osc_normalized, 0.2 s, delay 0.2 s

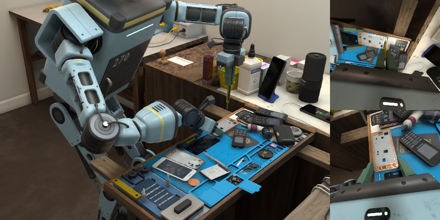R 460 27 781, 20 74 -64, 97 -26 0, 67. L 464 148 930, 0 1 -100, 27 96 0, 6. Base. Camera 945 -1145 1535, -45 76 -47, 86 51 0

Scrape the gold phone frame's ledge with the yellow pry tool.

[0.000, 0.000, 0.000, 0.000, 0.000, 0.000, -0.03, -0.001, 0.002, -0.013, 0.000, 0.000, 0.000, 1.00, 0.000, 0.000, 0.000]
